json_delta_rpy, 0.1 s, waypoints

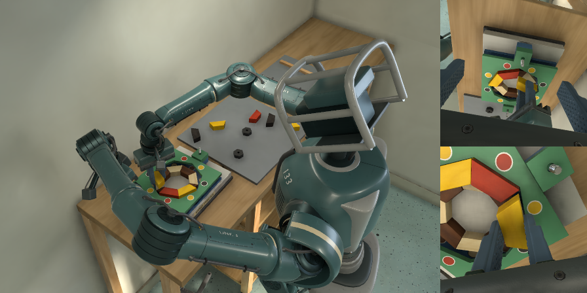R 526 -13 119, 0 0 -100, 57 82 0, 25. L 510 157 255, -7 -28 -96, 97 -26 0, 110. Base. Camera 6 758 1139, 27 -66 -70, -93 -38 0

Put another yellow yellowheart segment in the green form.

{"right": {"position": {"x": 0.7, "y": -3.4, "z": -10.5}, "grip": 0.00}, "left": {"position": {"x": -0.2, "y": -0.7, "z": -0.5}}, "base": {"forward": 0.2, "left": 0.3, "turn_left": 0.0}}
